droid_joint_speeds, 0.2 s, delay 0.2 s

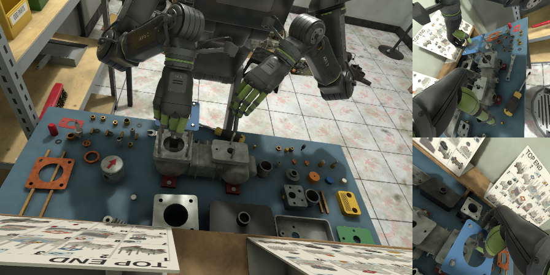R joints 35 23 -31 120 20 -106 38, 472 -143 208, -2 0 -100, 100 1 -2, 5, tips 18 32 106, 18 59 108, 6 44 67, -10 41 60, -22 40 54. L joints 29 26 -41 139 40 -97 18, 329 42 199, 0 0 -100, -64 77 0, 96, tips 15 12 123, 21 -106 124, 4 -106 125, -13 -107 122, -28 -104 102. Torso joints 458. Base. Camera 892 -154 662, -66 13 -74, -1 98 18

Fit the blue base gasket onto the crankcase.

[-0.04, 0.01, -0.01, -0.01, -0.02, 0.05, 0.00, 0.97, 0.000, 0.000, 0.000, 0.000, 0.000, 0.000, 0.000, 0.000, 0.000, 0.000, 0.000, 0.000, 0.000, 0.000, 0.000, 0.00, 0.00, 0.00, 0.00, 0.00, 0.00, 0.00, 0.00, 0.000, 0.000, 0.000, 0.000, 0.000, 0.000, 0.000, 0.000, 0.000, 0.000, 0.000, 0.000, 0.000, 0.000, 0.000, 0.000, 0.000, 0.000, 0.00]
